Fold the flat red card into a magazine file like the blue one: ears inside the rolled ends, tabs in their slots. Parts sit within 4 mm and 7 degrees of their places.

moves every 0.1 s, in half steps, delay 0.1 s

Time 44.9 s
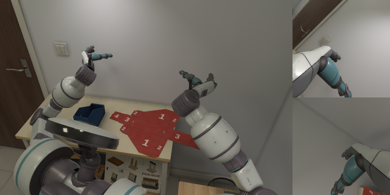C538 R559654485484508598596524514119t521486652i530630654m506630655e603710361 L432666562558510581582501442119t521513652i530370654m506370654e347746502

hold
B498498502
B494493507
B489485514
B484477521
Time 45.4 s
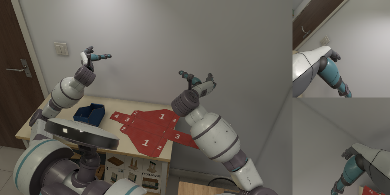C538 R557654485483508598596524515119t521486652i530630654m506630655e604710361 L430666560557510582582501443119t521513652i530370654m506370654e346746500

B479471526
B476467530
B474465532
B474465533
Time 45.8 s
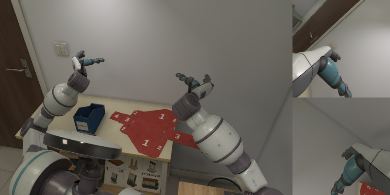C538 R553654481475508597595524522119t521486652i530630654m506630655e608710361 L421666545550510586586501450119t521513652i530370654m506370654e341746482

B476467531
B479470528
B482476522
B487482516
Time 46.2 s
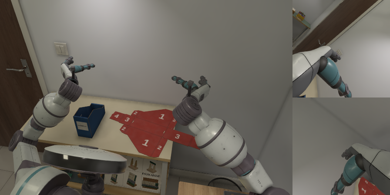C538 R548654476467507594592524530119t521486652i530630654m506630655e614710361 L411665529542510590590501457119t521513652i530370654m506370654e337746458

B492490509
hold
hold
hold
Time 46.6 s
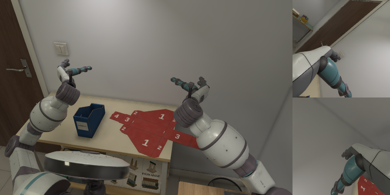C538 R547654474465507593591524532119t521486652i530630654m506630655e616710361 L408665524540510591591501459119t521513652i530370654m506370654e336746449

hold
hold
hold
hold
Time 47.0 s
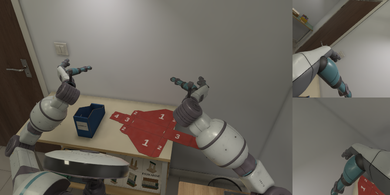C538 R547654474465508593592524532119t521486652i530630654m506630655e615710362 L408666524540510591591501459119t521513652i530370654m506370654e336746450

hold
hold
hold
R500502500 L500502500
Re501496494 Le495496492
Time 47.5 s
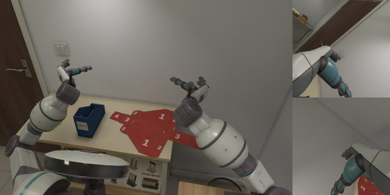C538 R547654474465508593592524532119t521486652i530630654m506630655e615710361 L408666524540510591591501459119t521513652i530370654m506370654e336746449

Re501490490 Le493492489
Re501488488 Le492488485
Re501490486 Le492490485
Re503486486 Le490488483
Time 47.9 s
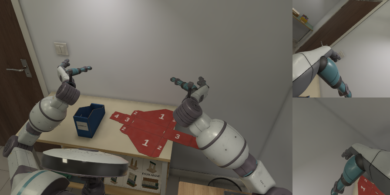C538 R547654475465507593592524532119t521486652i530630654m506630655e616709360 L408666524540510591591501459119t521513652i530370654m506370654e335744448

Re502484484 Le488486481
R500502500e502482482 Le488482479
Re502480482 L500502500e488480477
Re502478480 Le486480477
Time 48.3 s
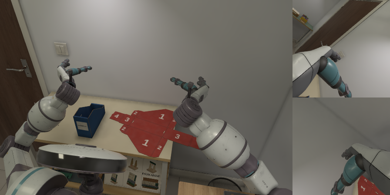C538 R547654475465507593591524532119t521486652i530630654m506630655e616705357 L408666525540510591591501459119t521513652i530370654m506370654e333741444

Re502480482 Le488480477
Re500478482 Le488480477
Re500478482 Le490478477
Re500476482 Le487478475
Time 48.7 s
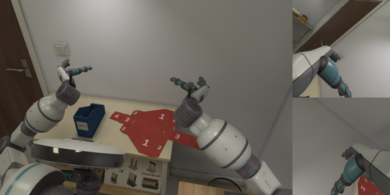C538 R547654475465507593591524532119t521486652i530630654m506630655e616701353 L408666525540510591591501459119t521513652i530370654m506370654e330737439

Re500476480 Le487476475
Re500474480 Le487474475
Re500474480 Le487474475
R500502500e500472480 Le487472475
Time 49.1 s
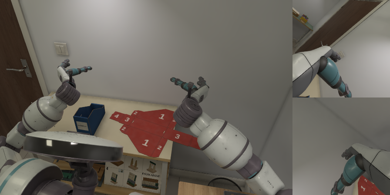C538 R547654475465507593591524532119t521486652i530630654m506630655e616696349 L408666525540510591591501459119t521513652i530370654m506370654e327732434

Re500472480 Le487472475
Re498472482 Le489470475
Re498470480 Le489468475
Re498466480 Le489466475
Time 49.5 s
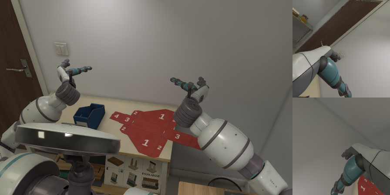C538 R547655475465507593591524533119t521486652i530630654m506630655e616690345 L408666525540510591591501459119t521513652i530370654m506370654e325726429

Re498466480 L500500500e489466475
R500500500e496466480 Le489464475
R500498500e496470484 Le492468479
Re497476488 L502500500e494474483
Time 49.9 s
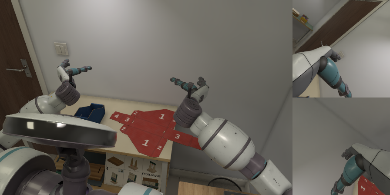C538 R547654475465507593591524533119t521486652i530630654m506630655e615683340 L408666525540510591591501459119t521513652i530370654m506370654e322719424

Re497484490 L500500500e497482488
R500496500e497484492 Le497484490
Re499488494 L500498500
hold
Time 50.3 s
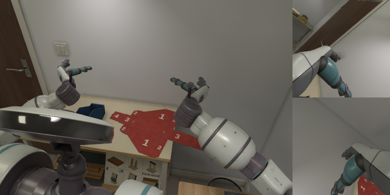C538 R547654475465508593591524533119t521486652i530630654m506630655e615679338 L408666525540510591591501459119t521513652i530370654m506370654e321715420

hold
hold
hold
hold
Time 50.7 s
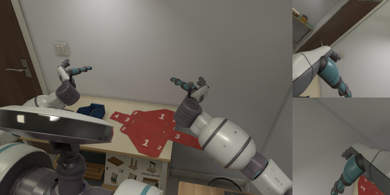C538 R547654475465508593591524532119t521486652i530630654m506630655e615678338 L408666525540510591591501459119t521513652i530370654m506370654e321714420

R500496498e498498498 L500496500e506502495
R500480498502500500500e490512503 L502480498502500500500e553560488
R500456496e483520506 L496454496504500502500e614612476
R500446496502500500500e475520509 L488440497502498504500e662626469
R502434496e473508507 L482426498504496504500e686596469
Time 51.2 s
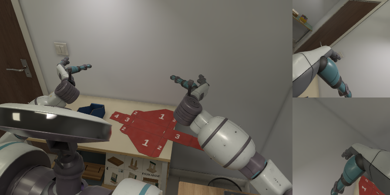C538 R546650474465507593591524533119t521486652i530630654m506630655e613681338 L408661524541510591591502459119t521514652i530370654m506370654e332725418

R500444498e470502505 L486438497e696568466
R500456500e470498499 L492460501e707548459
R500476504e469500493 L504486504498498498500e716530446
R503506506498502500500e471514491 L519520506496500496500e721524437
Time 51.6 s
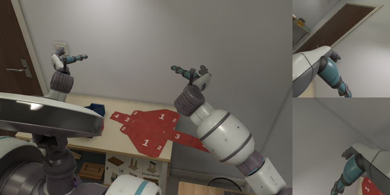C538 R546637473465506593591523533119t521486652i530630654m506630655e607681339 L405647524540509591591504459119t521514652i530370654m506370654e370739411

R503518506496500500500e481520496 L523530504496500496500e662518453
L514524503e580512478
L502504502e524504500
Le506498503
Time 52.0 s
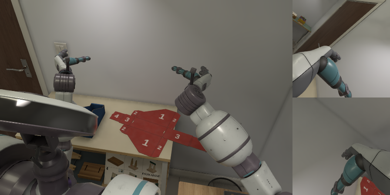C538 R548640475465508593591524533119t521486652i530630654m506630655e603684338 L409651524541511591591502459119t521514652i530370654m506370654e401743402

hold
hold
hold
Lt500502500i500497499m500499500
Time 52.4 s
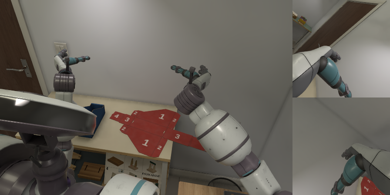C538 R547639475465508593591524533119t521486652i530630654m506630655e603683338 L408650524541510591591501459119t521514652i530370654m506370654e401743402

Lt500511496i500489495m500492496
Lt500520489i500480488m500487491
Lt500525483i500476482m500477483
Lt501520484i500480481m500477482
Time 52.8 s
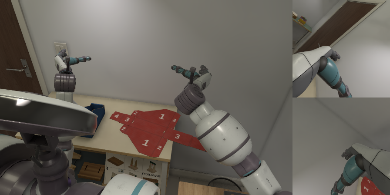C538 R547639475465508593591524533119t521486652i530630654m506630655e603683338 L408651525540510591591501459119t521524648i530360649m506363650e402743402

Lt498511489m500485487
L500498500t496504495m500493493
Lt498502497
Lt502501498
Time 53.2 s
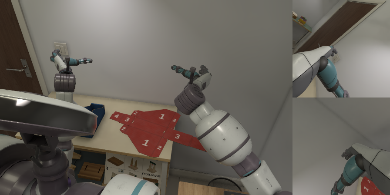C538 R547639475465508593591524533119t521486652i530630654m506630655e603683338 L408650524540510591591501459119t520544631i530341631m506341632e401743402

R479500508496480504500 L511506507501510506500e452500501
R448500521491450513500 L528518517500526516500e407500500
R432496527488434517500 L537528524498536520500e396496501
R432492525488434517500 L537526524498538520500e406490502
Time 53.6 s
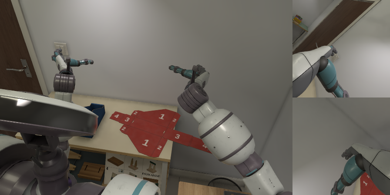C538 R542639476450509586584529546119t521486652i530630654m506630654e605681337 L411652526547512588588506452119t521545630i530340631m506340631e393743402

R442488520486438520500 L536526522498536518500e410484503
R453478517484444522500e495480533 L536522518500532518500e414480505
R459470514482448524500e476512557 L536524516500532518500
R463458514477448529500e463522574 L538528516502534520500
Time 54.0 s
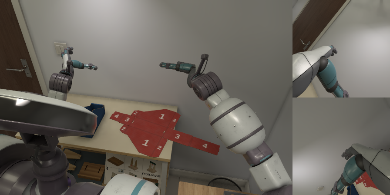C538 R527637480418507556553544572119t521486652i530630654m506630654e606675340 L420658530564521574572517433119t521545630i530340631m506340631e375740403

R469444513472448537500e460510585 L540530518504536522500
R491434511467454548500 L546534515504538524500
R521442508462466556500 L548540513507540525500
R553450509460480562500 L551538509511538525500
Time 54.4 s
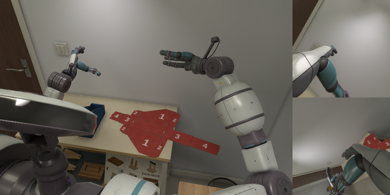C538 R521626481404490525512567573119t521486652i530630654m506630654e598678355 L429665533576531557550528418119t521545630i530340631m506340631e357733405

R577466510460492564500 L553540503513536527500
R596494514465504568500 L554544500515536527500
R607516519469516568500 L554544500517536526500
R611540523471522567500 L556550500519532528500
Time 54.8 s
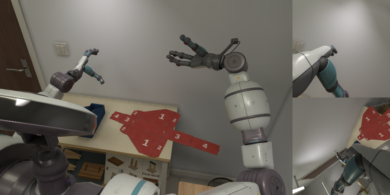C538 R536617483415454525472580552119t521486652i530630654m506630654e595683357 L440674533581542540521543412119t521545630i530340630m506340631e341721409

R613548525473526569500 L558550498521530528500
R609562527475530569500 L562552496521530528500
R601576528477532567500 L562550496523528528500
R587590529479532565500 L564548495525524530500
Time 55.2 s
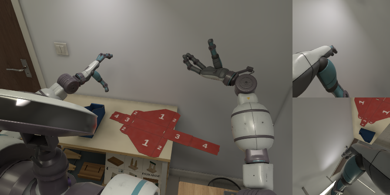C538 R561625489452428549443569545119t521486652i530630654m506630654e594697347 L452685532579553530493557418119t521545630i530340630m506340631e332707416

R578602530482532562500 L568546495525522530500
R572606531484532562500 L570538497525520532500
R570608533484532562500 L570530499526518534500
R564606534482532564500 L574522500526518534500
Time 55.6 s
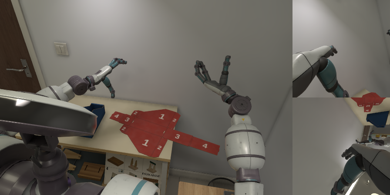C538 R580645496498424565427545551119t521486652i530630654m506630654e586712340 L465694531571564529468567433119t521545630i530340630m506340631e333697424

R556606534483532566500 L574514500526518534500e540454552
R540606536481528570500 L573508503524518534500
R524604536481526572500 L571502505522518536500
R514598537484524574500 L565502507520520536500
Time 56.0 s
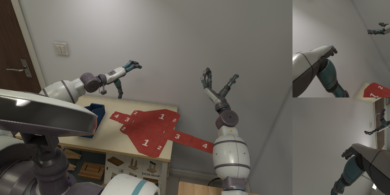C538 R594668503545443568424516563119t521486652i530630654m506630654e577722339 L480698532558574534444567451119t521545630i530340630m506340631e342688435

R508594537484522574500 L559500508518522536500
R500586536482520574500 L549510511514524535500
R496570535482516574500 L541516512511528533500
R481552532482510576500e500478542 L531532513509532531500
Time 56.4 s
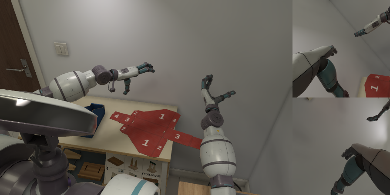C538 R599689510576483563435486575119t521486652i530630654m506630654e572725345 L492700534544582537422555470119t521545630i530340630m506340631e353677445

R471530529484504576500e506470542 L523548512507534531500
R458510526486498576500e516460539 L513562513505534530500
R456494523486494578500e520456538 L507570511505534526500
R452492521486490578500 L501578512502534522500
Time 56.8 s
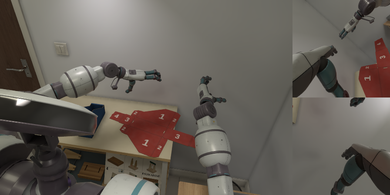C538 R593699517574532559452463580119t521486652i530630654m506630654e572720354 L497709536533589533407537494119t521545630i530340630m506340631e366675450

R450496521488488578500 L497582510502532520500
R450506523490486577500 L493578515502530518500
R450526519492482577500 L490578515502530518500
R449548515495478573500 L489576513502528516500
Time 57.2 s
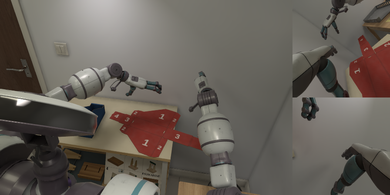C538 R581700521541570559471449581119t521486652i530630654m506630654e574713361 L496726538527592528404523517119t521545630i530340630m506340631e379680451

R451562513499476566500e486512501 L491570511501524512500
R453570513501474564500e476520504 L493562509501518510500
R453574511502474562500e467524509 L493558507501514510500
R455576511502476562500e454530519 L493556507501512508500
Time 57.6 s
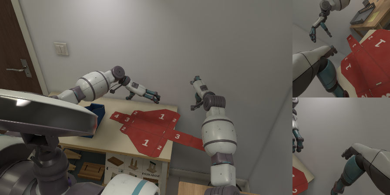C538 R568712524493580560485440578119t521486652i530630654m506630654e572714362 L494741540524594524407515534119t521545630i530340630m506340631e392682452

R453588513500476562500e431536535 L494556505501508506500
R451602513500476562500 L496560502498504504500
R459606512501480548500 L496558502500502504500
R471600509501488530500 L500552504500502502500
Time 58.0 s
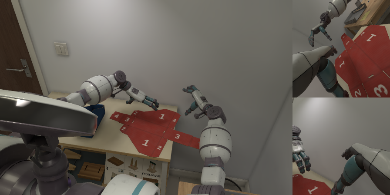C538 R557730526450566555499436577119t521486652i530630654m506630654e559721369 L493753541522595523409511540119t521545630i530340630m506340631e401684451

R488594503 L500552502
R496592498500498504500 L502552498
R502560498500500500500 L500536498
R500522502 L500512500
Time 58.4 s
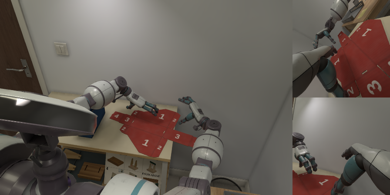C538 R553750527438558553504435576119t521486652i530630654m506630654e548721377 L493764541522595522410511541119t521545630i530340630m506340631e410687449

hold
hold
hold
hold
